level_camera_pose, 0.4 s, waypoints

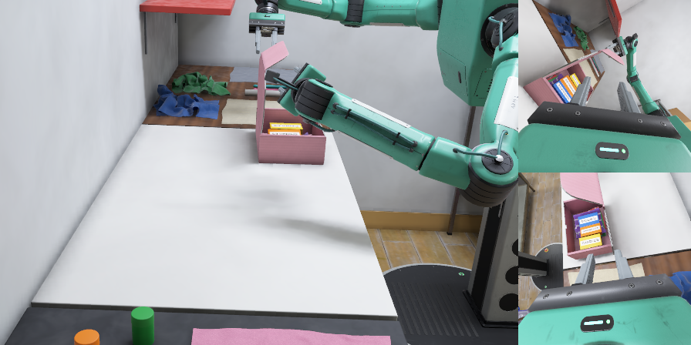R 35 329 1810, -1 71 -70, -100 0 1, 36. L 91 328 1395, -20 4 98, 57 -81 15, 50. Base. Camera 570, 2 38 93, 100 -4 0
R509582702499571430400500501036 L523582599480504598557419515050 B500500500

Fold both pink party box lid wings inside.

L521582594492522597575437520050
